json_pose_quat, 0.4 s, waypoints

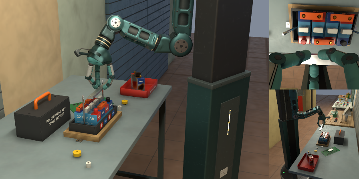R 250 270 977, 4 3 -100, 6 -100 -3, 21, tips 0 -16 150, 15 8 150, -20 12 152. Base. Camera -842 1039 1450, 71 -62 -35, -66 -75 0
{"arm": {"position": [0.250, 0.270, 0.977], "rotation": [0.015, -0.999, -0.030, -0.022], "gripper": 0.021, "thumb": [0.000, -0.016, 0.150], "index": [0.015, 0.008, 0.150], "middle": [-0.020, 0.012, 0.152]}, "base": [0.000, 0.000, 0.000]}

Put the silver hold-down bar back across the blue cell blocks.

{"arm": {"position": [0.300, 0.269, 1.014], "rotation": [0.019, -0.999, -0.009, -0.028], "gripper": 0.006, "thumb": [0.000, -0.014, 0.149], "index": [0.009, 0.006, 0.147], "middle": [-0.009, 0.005, 0.147]}}
